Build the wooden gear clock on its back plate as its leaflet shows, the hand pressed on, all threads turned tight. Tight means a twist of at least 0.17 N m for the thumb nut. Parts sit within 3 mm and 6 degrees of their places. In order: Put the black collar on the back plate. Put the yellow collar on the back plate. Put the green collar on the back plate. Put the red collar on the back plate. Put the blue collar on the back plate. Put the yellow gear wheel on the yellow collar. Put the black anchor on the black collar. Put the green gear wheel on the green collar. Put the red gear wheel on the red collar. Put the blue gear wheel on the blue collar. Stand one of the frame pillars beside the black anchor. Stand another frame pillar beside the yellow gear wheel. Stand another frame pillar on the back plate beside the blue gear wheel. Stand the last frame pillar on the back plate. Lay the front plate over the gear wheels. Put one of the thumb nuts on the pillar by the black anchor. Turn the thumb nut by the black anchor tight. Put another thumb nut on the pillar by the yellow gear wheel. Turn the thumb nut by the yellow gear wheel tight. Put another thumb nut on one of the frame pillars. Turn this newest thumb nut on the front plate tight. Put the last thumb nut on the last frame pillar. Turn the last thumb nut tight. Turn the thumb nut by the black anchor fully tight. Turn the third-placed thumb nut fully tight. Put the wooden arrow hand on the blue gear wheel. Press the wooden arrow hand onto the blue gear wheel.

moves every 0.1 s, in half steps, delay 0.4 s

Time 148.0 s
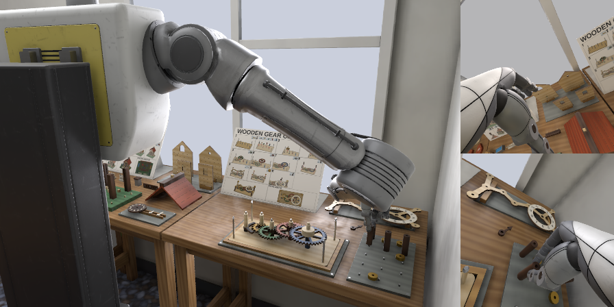C517 R603633491500600499574500567003t516537634i517564635m507548573r489544564e559556392 L427561593500600500467500406104t509510633i525388635m506387635r489387631e331493550

Rt501513496m500501497
Rt501513496r500502499
Rt501514496
R497484499t501514496
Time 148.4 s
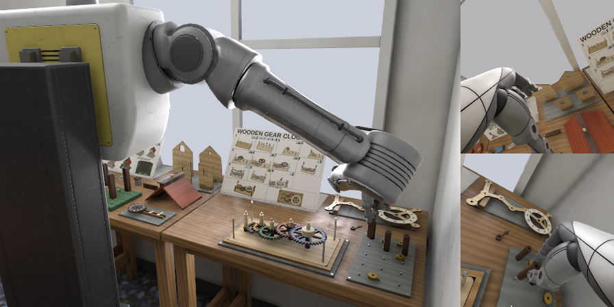C517 R603628491500600499574500567003t516537634i517564635m507548569r489545561e561553391 L427561593500600500467500406104t509510633i525388635m506387635r489387631e331493550

R497460499t501514496
R493436499501498502500t501514495
R481418501t501514495e525440487
R452428505500492500500t501514496
R413456510500482500500t501514496
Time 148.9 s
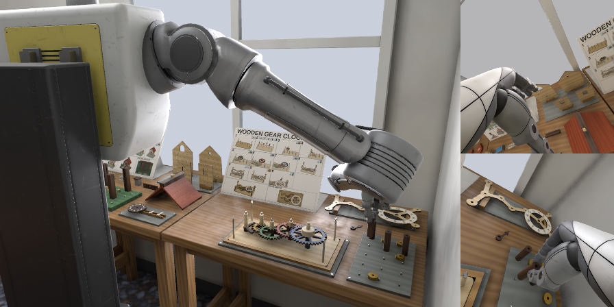C517 R603625491500600499574500567003t516537634i517564635m507549567r489547560e562551390 L427561593500600500467500406104t509510633i525388635m506387635r489387631e331493550

R384484512500474500500t501514496
R374494514500472500500t501514495
R372498514501474502500t501514496
R370500515501474502500t501513496
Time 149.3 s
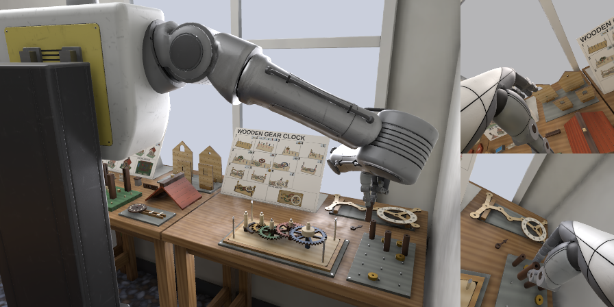C517 R597613491500600500572500570003t516537634i517564635m507549567r489547560e565542387 L427561593500600500467500406104t509510633i525388635m506387635r489387631e331493550

R372500514501474502500t501514496e492528512
R374498514501474502500t501514496
R374498514501472502500t501514496
R372498514501472502500t501513496
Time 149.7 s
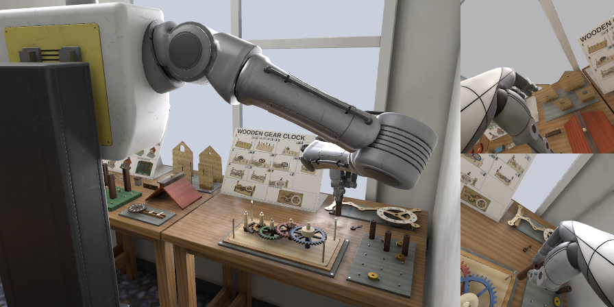C517 R568612495500600500555500583003t516537634i517564635m507549567r489547560e562547386 L427561593500600500467500406104t509510633i525388635m507387635r489387631e331493550

R372500514500474500500t501513496i502487496
R374500514502474499500t501512496i502488496
R374498514503474501500t501511496e476552542
R374498514501474502500t501511497i502489497e474552548
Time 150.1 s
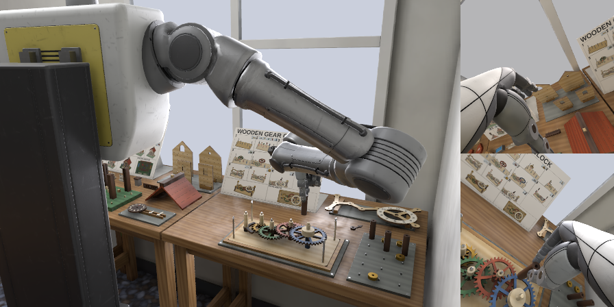C517 R543612498500600501539499592003t516537634i517564635m507549567r489547560e559554389 L427561593500600500467500406104t509510633i525388635m506387635r489387631e331493550

R382498512501474502500t501511497e471550551
R394500512501476502500t501513496i502487495e471548549
R414506508501482502500t501513496i502487495e473540539
R441514505503488501500t501511497i502489496e476528525
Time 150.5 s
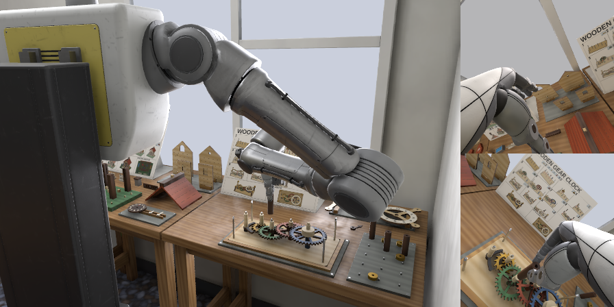C517 R520612500501600502524498597004t516537634i517564635m507549567r489547560e554566397 L427561593500600500467500406104t509510633i525388635m507387635r489387631e331493550

R468516502500494500500t501512496i502488496
Rt501514496i502487496
R497502499t502514496
Rt502514495i502486495
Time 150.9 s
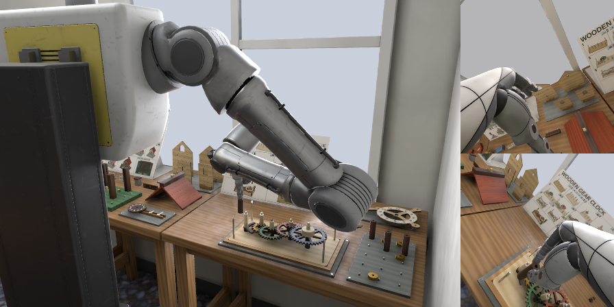C517 R500613503500600502509498600003t516537634i517564635m507549567r489547560e548574404 L427561593500600500467500406104t509510633i525388635m506387635r489387631e331493550

R499498498t501513496
Rt501512496i501487495
hold
R500500496t501513496i502486496
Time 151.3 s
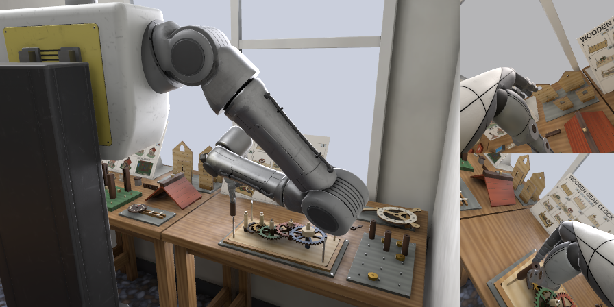C517 R498614503500600502508498600003t516537634i517565636m507549567r489547560e547575405 L427561593500600500467500406104t509510633i525388635m506387635r489387631e331493550

Rt501514496
hold
Rt501513496
Rt501510497i502489496
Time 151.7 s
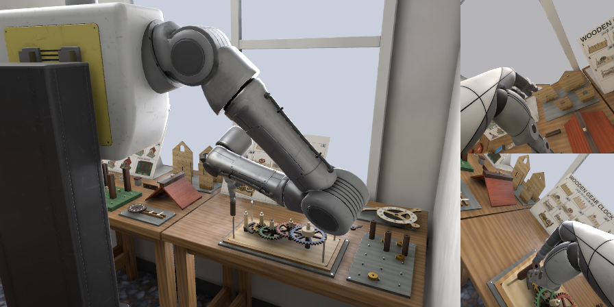C517 R498614503500600502508498600003t516537634i517564635m507549567r489547560e547575405 L427561593500600500467500406104t509510633i525388635m506387635r489387631e331493550

Rt501506498i501493497
R499502498503500501500t501504499i501495498m500500502r500499501
R501504497504500500500t501506498i501494498m500499503r500499502
R501504497t501511497i501490497
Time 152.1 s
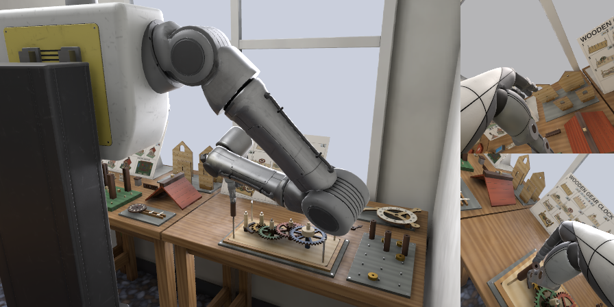C517 R498615503500600502508498600003t516537634i517564636m507549567r489547560e547575405 L427561593500600500467500406104t509510633i525388635m506387635r489387631e331493550

R499504498t502514496i502486496m500500501
R499508498t501514496m500501499r500500499
R499510498t501514496i502486495
R499508498t501513496m500500498
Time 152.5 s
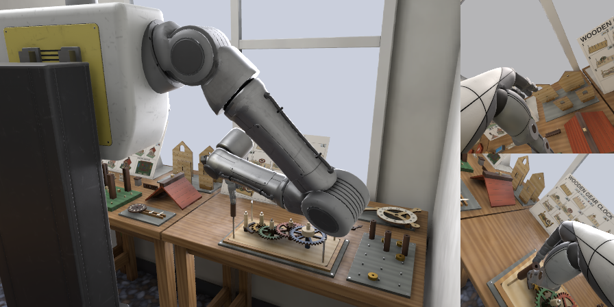C517 R498615503500600504508496600004t516536634i517565635m507548570r489546562e546575403 L427561593500600500467500406104t509510633i525388635m506387635r489387631e331493550

Rt501512497i502487496
Rt501511496i502489496r499501499
Rt502513496i502488496
Rt502511497i502489497
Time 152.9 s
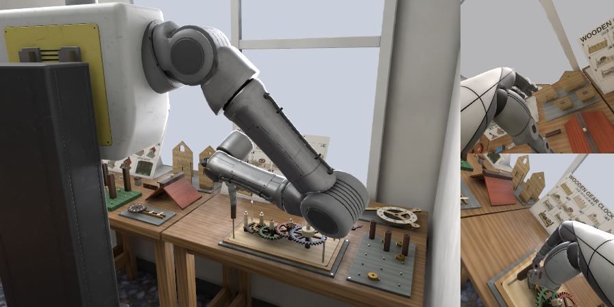C517 R498617503500600504508496600003t516537634i517564635m507549569r489546561e546576403 L427561593500600500467500406104t509510633i525388635m506387635r489387631e331493550

R499504498t502513496i502488496
R500510500t502514496i502486495
R499516498499500498500t502512496i502487495
R499522498t502512497i502488496
R499522498
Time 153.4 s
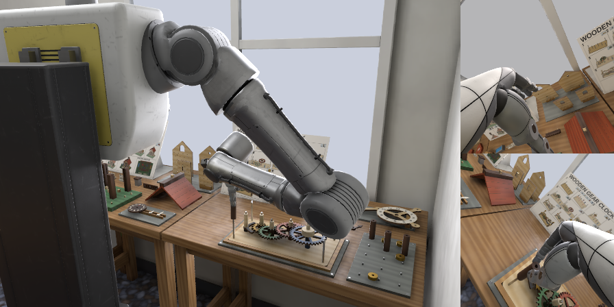C517 R498618503500600504508496600003t516537634i517564636m507548568r488547560e546576402 L427561593500600500467500406104t509510633i525388635m506387635r489387631e331493550

R499522498t502514496i502487496
R499526498t502514495
R499530498t502512496i502488496
R499538498t501510497i501489496
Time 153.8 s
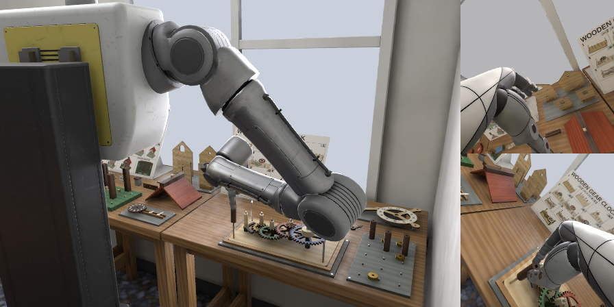C517 R498622503501600503508497600003t516536634i517564635m507548568r488547560e544577402 L427561593500600500467500406104t509510633i525388635m506387635r489387631e331493550

R499546498
R499544498t502512496i502488496
R500534500t502514496i502487496
R500518500
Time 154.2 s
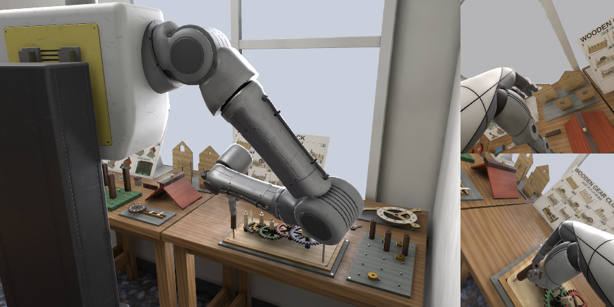C517 R498629503501600503508497600003t516536634i517564635m507548568r488547560e542578400 L427561593500600500467500406104t509510633i525388635m506387635r489387631e331493550

hold
Rt502514496
hold
Rt501510497i501491497
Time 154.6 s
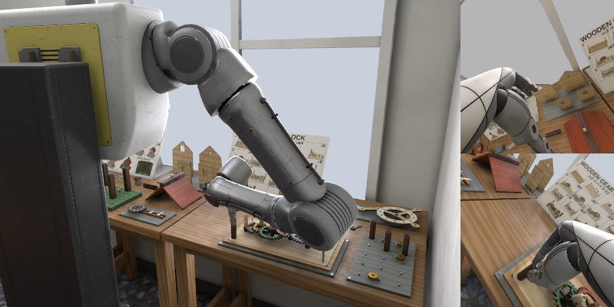C517 R498635503501600503508497600003t516536634i517564635m507548568r488547560e539580399 L427561593500600500467500406104t509510633i525388635m506387635r489387631e331493550

Rt500503499i500497499
Rt500499500i500501500
hold
Ri500501500
Rt500499500i500501500
Rt500498500i500503500
Rt499494500i499507500m500499503r500499503
Rt499494500m500499504r501497507
Rt499496500m499499509r501497507
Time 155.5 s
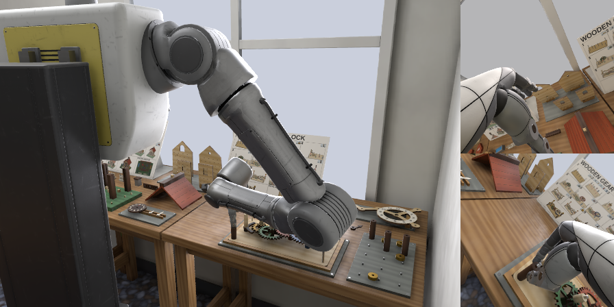C517 R498636503501600503508496600007t516534634i517565635m507548568r488547560e539580399 L427561593500600500467500406104t509510633i525388635m506387635r489387631e331493550

Ri500502500m499501506r501498507
Rm500500504r500499505
R499494498m500500502
R499472498m500500502e516490508
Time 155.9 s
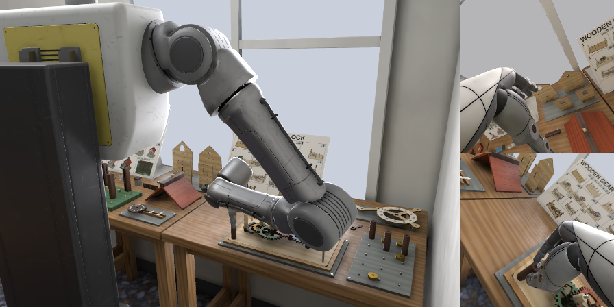C517 R498636503501600504508496600015t515528634i516572635m507547571r489545565e539580399 L427561593500600500467500406104t509510633i525388635m506387635r489387631e331493550

R505448496m500500502
R527436493500504500500m500500502
R558440489500510500500m500500502
R593462483498518501500m500500502
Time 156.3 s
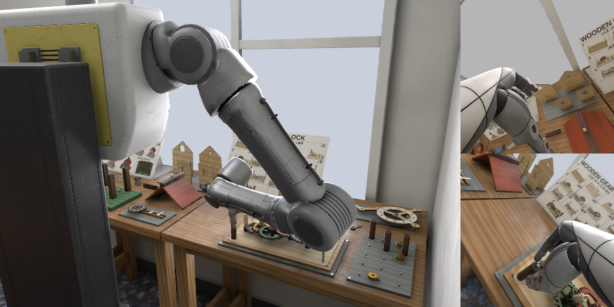C517 R498634503501600504508496600016t515528634i516573636m507547577r489543571e540579400 L427561593500600500467500406104t509510633i525388635m506387635r489387631e331493550

R619484479498522501500e547440463
R631498476498524501500e544436460
R633500475498526501500e538438462
R633500475497526499500
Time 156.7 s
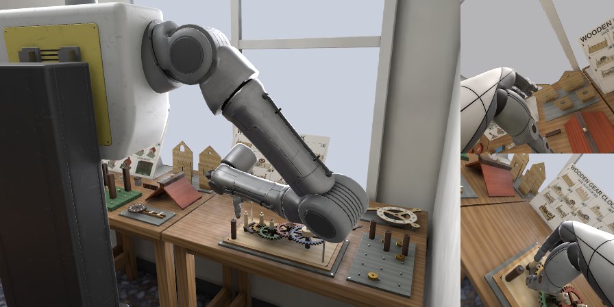C517 R506623502501600504512496599016t515528634i516573636m507547579r489543571e548572397 L426561593500600500467500406104t509510633i525388635m506387635r489387631e331493550

R631498476497526499500
R629498477497524499500
R629498477497524499500
R632498478499526498500e520458492
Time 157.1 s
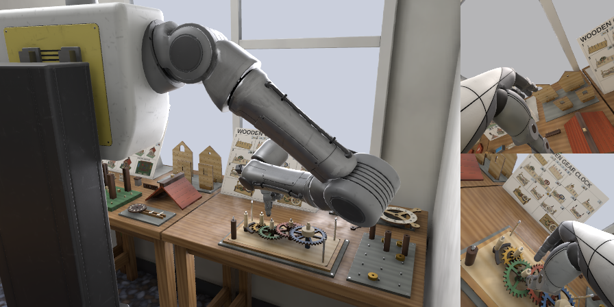C517 R532623497500600502529498596016t515528634i516573636m507547579r489543571e556559389 L427561593500600500467500406104t509510633i525388635m506387635r489387631e331493550

R631498476501526497500e518460492
R629498477501526497500e514470498
R629498477499524498500
R629496477499524498500
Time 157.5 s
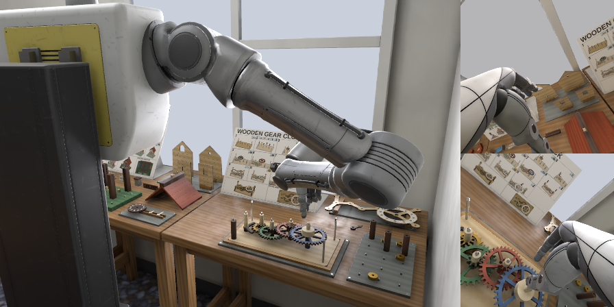C517 R559622493499600500545500589016t515528634i516573636m507547579r489543571e561549385 L427561593500600500467500406104t509510633i525388635m506387635r489387631e331493550

R627496477501524497500
R617496479501524497500
R602500479499520498500
R572510485499514498500
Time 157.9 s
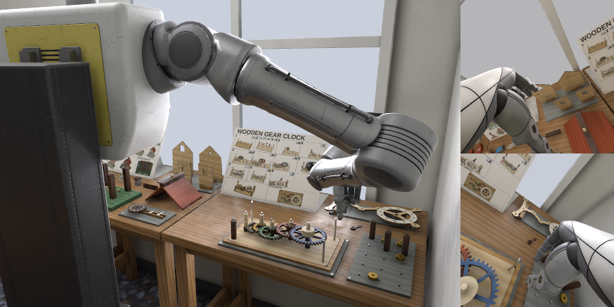C517 R590623488499600500562500579016t515528634i516573636m507547579r489543571e564542385 L427561593500600500467500406104t509510633i525388635m506387635r489387631e331493550

R544520490499510498500
R516518496
R502506499
R497498499
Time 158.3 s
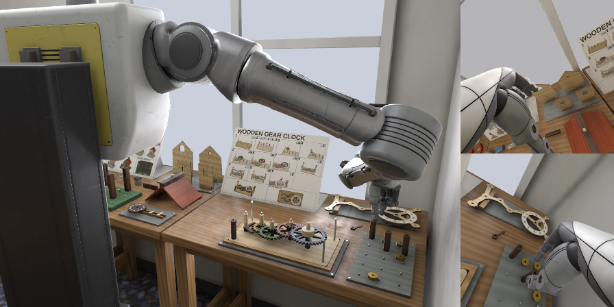C517 R610623485500600500572500570016t515528634i516573636m507547579r489543571e566541388 L427561593500600500467500406104t509510633i525388635m506387635r489387631e331493550

hold
hold
hold
R496498500
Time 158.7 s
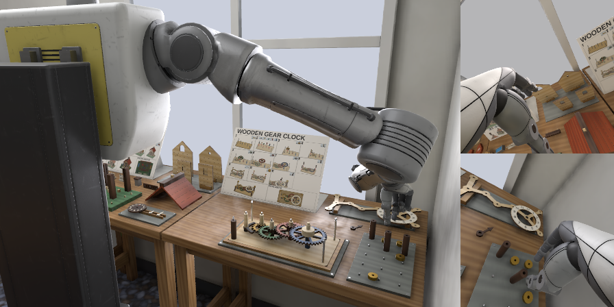C517 R614626484500600500574500567016t515528634i516573636m507547579r489543571e565543389 L427561593500600500467500406104t509510633i525388635m506387635r489387631e331493550

hold
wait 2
R496518500t500503499i500498499
R494538500t501508498i501493498m500500499r500500499
R494544500t500503500i500498500m500500501r500500501
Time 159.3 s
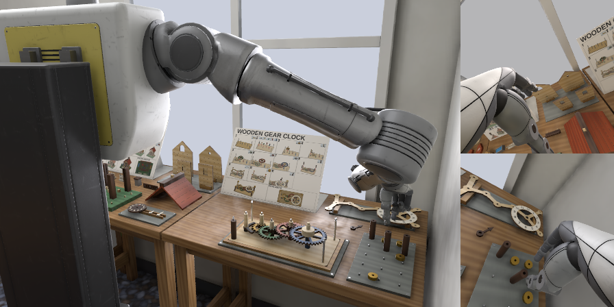C517 R614626484500600500574500567016t515528634i516573636m507547579r489543571e565543389 L427561593500600500467500406104t509510633i525388635m506387635r489387631e331493550

R496534502t500506499i500495499m500500499r500500499e494524518
R497528499t500509498i501492498m500500497r500500497e495520513
R497522499t499497501i499502501m500501501r500501500
R497514497t499494501r500500501
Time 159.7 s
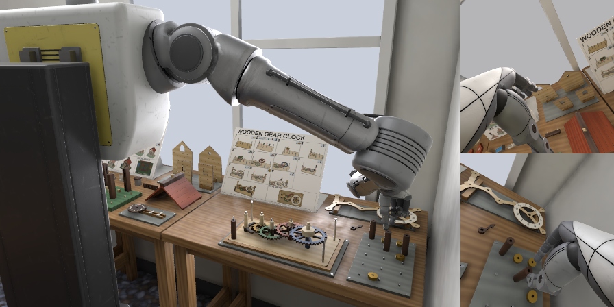C517 R613632484500600500574500568008t516533633i517569634m507547579r489543571e563548391 L427561593500600500467500406104t509510633i525388635m506387635r489387631e331493550

Rt499492502i499506502
Rt500497500i500502500r500500501
hold
hold
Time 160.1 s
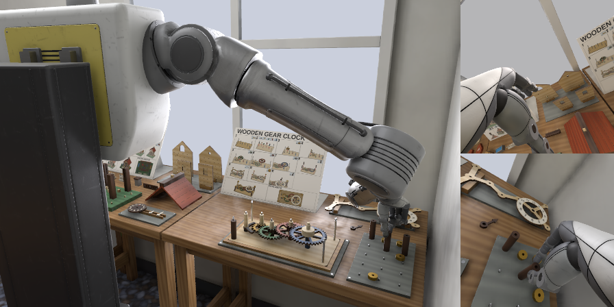C517 R613637485500600500574500568010t516532634i516570635m507547579r489544570e562551392 L427561593500600500467500406104t509510633i525388635m506387635r489387631e331493550

hold
Rt501504500i500497500
Rt501505500i500496500
Ri500495500
Rt500504500i500495500
Rt500503500i500496500
Rt500503499i500496499m500500499
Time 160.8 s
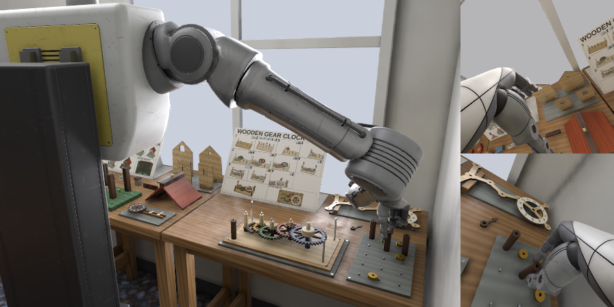C517 R613637485500600500574500567010t516532634i517570635m507548580r489544571e562552392 L427561593500600500467500406104t509510633i525388635m506387635r489387631e331493550

Rt501508497i502491497m500500497r500500497
Rt501513496i502487495m500500496
R497492499t501513496r500500497
R497484499t501513496m500500497r500500497
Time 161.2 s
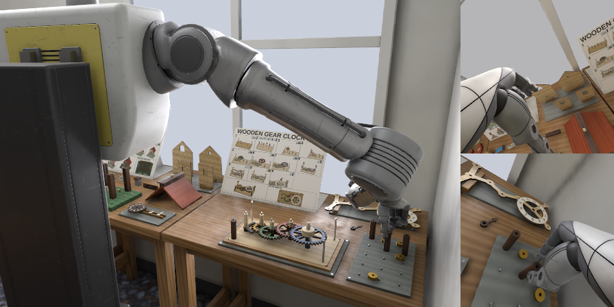C517 R613637484500600500574500567005t516535634i517566636m507548580r489544571e562552392 L427561593500600500467500406104t509510633i525388635m506387635r489387631e331493550

R497474499t501513496m500500497r500500497
R497466499t501513496m500500497r500500497
R497462499t501513496m500500497r500501497
R497464499t501513496m500500497r500501497
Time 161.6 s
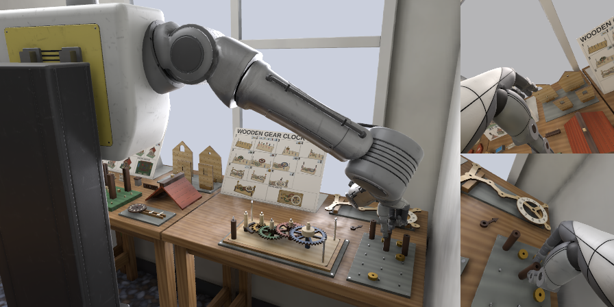C517 R613636485500600500574500567003t516536634i517564635m507548576r489544568e562551392 L427561593500600500467500406104t509510633i525388635m506387635r489387631e331493550

R497474499t501513496m500500497r500501497
R497486499t501513496m500500497r500501497
Rt501512496m500500497
Rt501512496m500500497r500501498
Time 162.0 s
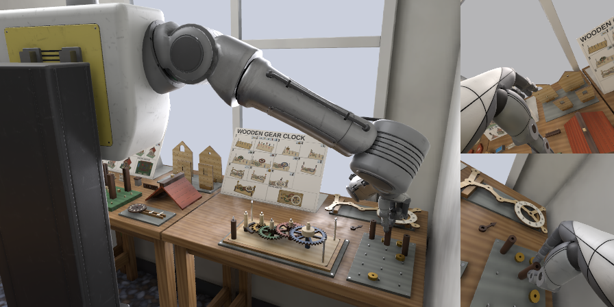C517 R613631484500600500574500567003t516536634i517564635m507548573r489544564e564546390 L427561593500600500467500406104t509510633i525388635m506387635r489387631e331493550

Rt501512496m500501498r500501499
R497484499t501512496
R497460499t501512496
R490434502t501512496
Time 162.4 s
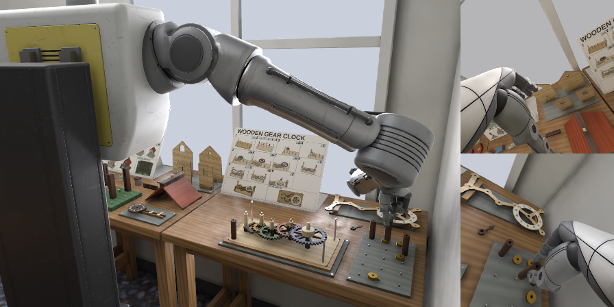C517 R613628485500600500574500567003t516537633i517564635m507548569r489546561e565545390 L427561593500600500467500406104t509510633i525388635m506387635r489387631e331493550

R477416507500498500500t501512496
R451426523500492500500t501512497e516452498
R415458540501486502500t501512497e508484510
R390488552501482502500t501512496e501516519
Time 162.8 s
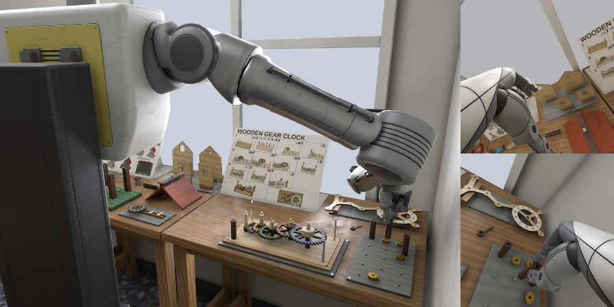C517 R613624485500600500574500567003t516537633i517564635m507549568r489546560e566540388 L427561593500600500467500406104t509510633i525388635m506387635r489387631e331493550

R380498556500480500500t501512496
R382498556500480500500t501512496
R382498556498480501500t501512496
R382498556499480503500t501512496
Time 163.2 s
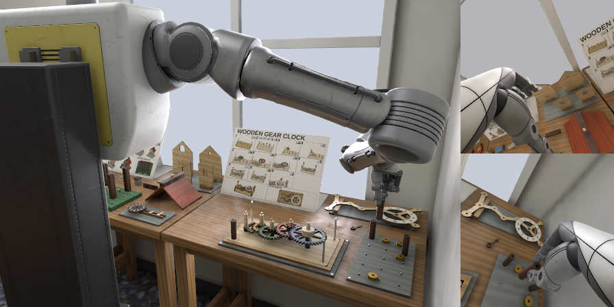C517 R598612492500600500568500573004t516537634i517564635m507549568r489546560e568536388 L427561593500600500467500406104t509510633i525388635m506387635r489387631e331493550

R380496556501480502500t501512496
R380496556501478502500t501512496
R380498556501480502500t501512496e488548564
R382498556500480500500t501512496
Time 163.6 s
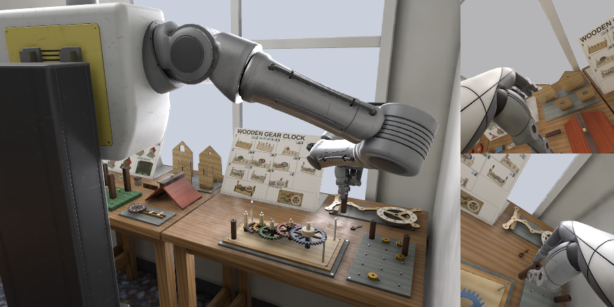C517 R577612502501600500559500581003t516537633i517565635m507549568r489546560e567545395 L427561593500600500467500406104t509510633i525388635m507387635r489387631e331493550

R382498556500480500500t501512496
R384498555501480502500t501512496
R382498556501480502500t501512496
R390498552500482500500t501512496e472542583
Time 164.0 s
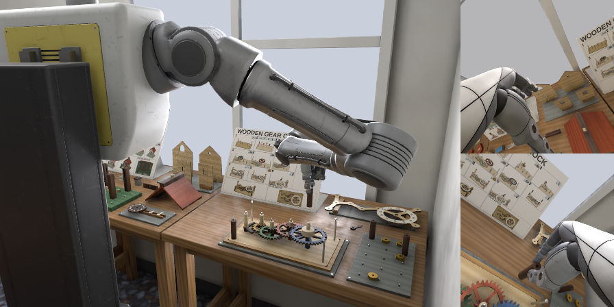C517 R553612514500600500547500588003t516537633i517565635m507549568r489546560e564555407 L427561593500600500467500406104t509510633i525388635m506387635r489387631e331493550

R399498549500484500500t501512496
R420502538501486502500t501512496
R445514523499490503500t501512496
R470516510500494500500t501512496
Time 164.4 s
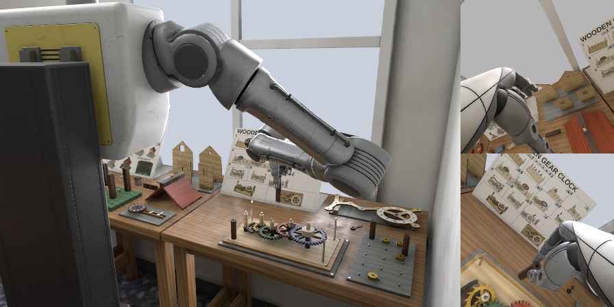C517 R527612526500600500532500595003t516537633i517565635m507549568r489546560e557566422 L427561593500600500467500406104t509510633i525388635m506387635r489387631e331493550

Rt501512496
R497500499t501512496
Rt501512496
Rt501512496
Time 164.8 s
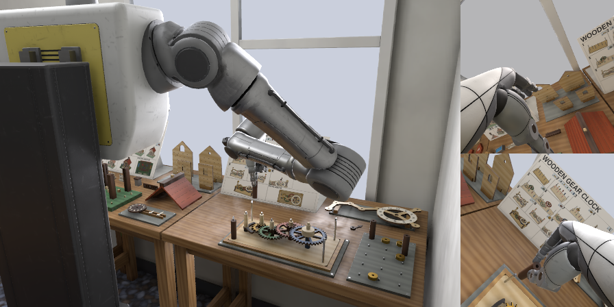C517 R515614532500600499526501597003t516537633i517565635m507549568r489546560e552571431 L426561593500600500467500406104t509510633i525388635m506387635r489387631e331493550

Rt501512496
Rt501512496
R503498497t501512496
Rt501512496
Rt501512496
Rt501512496
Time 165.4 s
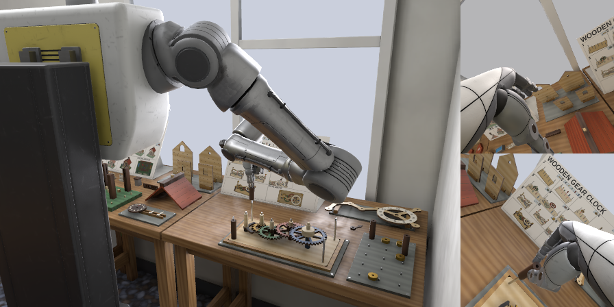C517 R514615533500600500525500597003t516537633i517565635m507549568r489546560e552571431 L427561593500600500467500406104t509510633i525388635m506387635r489387631e331493550

Rt501512496
R499500498t501512496
R499502498501500502500t501512496
R497506497503500503500t501512496
R498506496t501512496
R498506496t501512496
